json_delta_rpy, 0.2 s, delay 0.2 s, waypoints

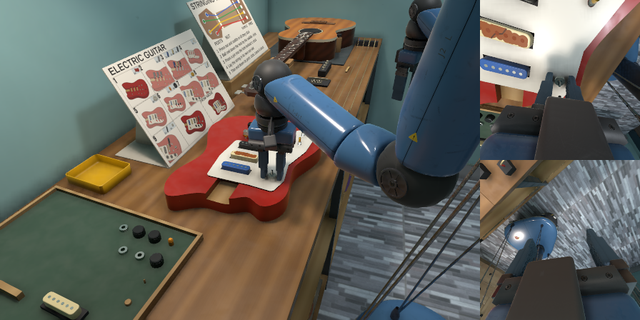R 357 -382 118, 0 0 -100, -5 -100 0, 94. L 428 139 65, 0 -1 -100, -89 -46 0, 27. Base. Camera 8 630 529, 61 -57 -55, -70 -71 -4

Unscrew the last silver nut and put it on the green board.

{"right": {"position": {"x": 0.0, "y": 0.0, "z": 0.2}}, "left": {"position": {"x": -0.2, "y": 0.0, "z": 0.1}, "rotation": {"roll": 0.1, "pitch": -0.3, "yaw": -50.7}, "grip": 0.28}, "base": {"forward": -0.4, "left": 0.6, "turn_left": 0.0}}
